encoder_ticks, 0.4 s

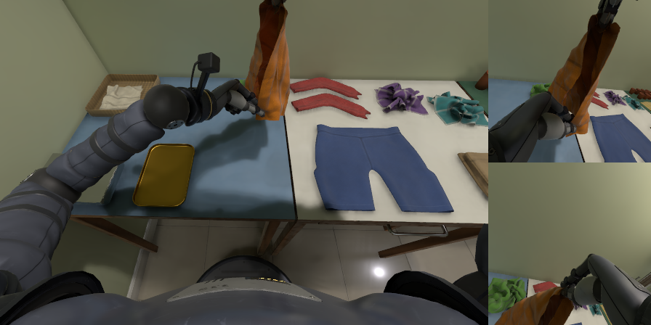R joints 123 16 -93 99 62 -109 99, 559 -60 382, 38 -20 -91, 80 -43 42, 0, tips 15 38 126, 24 48 125, 6 50 126, -10 43 56, -22 42 51. L joints 49 33 -52 126 40 -62 95, 484 -39 182, -1 -82 -57, -100 1 0, 0, tips 13 -41 126, 23 -49 125, 2 -49 126, -10 -41 57, -22 -41 51. Torso joints 617. Base. Head 0 57. Camera 120 0 515, 54 0 -84, 0 -100 0
3452,2228,995,3174,2751,807,3171,0,15,38,126,24,48,125,6,50,126,-10,43,56,-22,42,51,2609,2427,1462,3481,2504,1347,3126,0,13,-41,126,23,-49,125,2,-49,126,-10,-41,57,-22,-41,51,617,0,0,2048,2047,2700

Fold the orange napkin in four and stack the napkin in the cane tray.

3462,2229,982,3176,2767,817,3176,0,17,60,118,21,39,121,5,41,121,-11,43,56,-21,41,51,2617,2434,1461,3482,2515,1344,3114,0,17,-66,117,20,-37,120,5,-37,119,-10,-43,56,-22,-42,51,618,0,0,2048,2047,2699
